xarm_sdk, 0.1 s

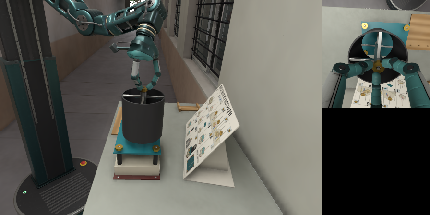R 616 135 345, 0 0 -100, -32 95 0, 23, tips 0 -16 150, 18 11 153, -19 11 153. Base. Camera 1103 -308 586, -60 67 -44, 73 69 6
arm.set_servo_cartesian([615.6, 135.3, 345.2, -179.8, 0.0, -161.2])
arm.set_gripper_position(131)
arm.move_thumb(0.0, -16.2, 150.4)
arm.move_index(18.4, 10.6, 152.6)
arm.move_middle(-18.7, 10.8, 153.4)
base.move(0.0, 0.0, 0.0)

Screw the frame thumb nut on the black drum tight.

arm.set_servo_cartesian([605.7, 105.6, 357.1, -179.7, -0.1, -161.4])
arm.set_gripper_position(141)
arm.move_thumb(0.0, -19.2, 150.4)
arm.move_index(20.4, 11.6, 151.6)
arm.move_middle(-16.8, 9.7, 150.5)
base.move(0.1, 0.0, 0.0)
